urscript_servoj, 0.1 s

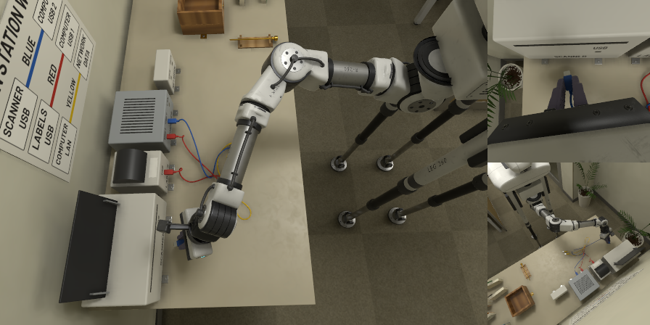R joints 6 106 -103 79 81 -66 65, 857 344 113, 49 10 -86, 21 -98 0, 15. Torso joints 558. Base. Camera 688 420 890, 0 -35 -94, -100 3 -2
servoj([0.1054, 1.8517, -1.7964, 1.3754, 1.4102, -1.1557, 1.1369])
rq_move(221)
set_torso([0.558])
set_base([0.000, 0.000, 0.0000])

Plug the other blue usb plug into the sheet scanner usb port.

servoj([0.0812, 1.8573, -1.8098, 1.3091, 1.4014, -1.2391, 1.2772])
rq_move(237)
